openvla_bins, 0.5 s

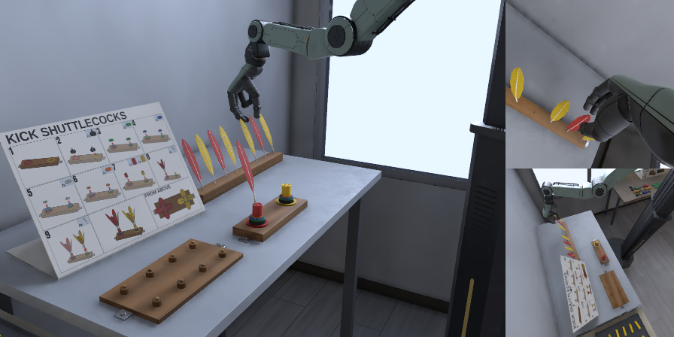R -8 -171 1612, 31 94 10, -81 21 55, 28, tips 20 33 148, 31 79 150, 9 80 150, -13 49 80. Base. Camera 1344, 1 -95 -31

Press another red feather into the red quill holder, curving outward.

145 164 130 128 128 128 61 128 128 128 128 128 128 128 128 128 128 128 128 128 128 128
